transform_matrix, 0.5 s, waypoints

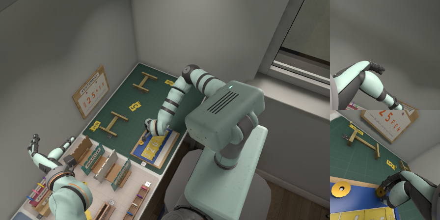R 411 -200 31, 0 -2 -100, 80 -60 1, 6, tips 4 31 102, 21 53 106, 5 46 104. L 452 201 587, 44 -85 -28, -89 -45 -1, 81, tips 13 10 103, 18 -89 104, 3 -89 105. Base. Camera 38 335 1196, 26 -49 -83, -88 -47 0
right matrix: 0.604 0.797 -0.001 0.411 0.797 -0.604 -0.015 -0.200 -0.012 0.009 -1.000 0.031; gripper: 0.006; thumb: 0.004 0.031 0.102; index: 0.021 0.053 0.106; middle: 0.005 0.046 0.104
left matrix: 0.118 -0.892 0.437 0.452 -0.255 -0.453 -0.854 0.201 0.960 -0.011 -0.281 0.587; gripper: 0.081; thumb: 0.013 0.010 0.103; index: 0.018 -0.089 0.104; middle: 0.003 -0.089 0.105
base: 0.000 0.000 0.000

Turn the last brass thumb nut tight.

right matrix: 0.602 0.798 -0.002 0.413 0.798 -0.602 -0.012 -0.196 -0.010 0.005 -1.000 0.032; gripper: 0.034; thumb: 0.014 0.016 0.105; index: 0.020 0.062 0.105; middle: 0.006 0.061 0.105
left matrix: 0.118 -0.892 0.437 0.453 -0.256 -0.453 -0.854 0.203 0.960 -0.011 -0.281 0.586
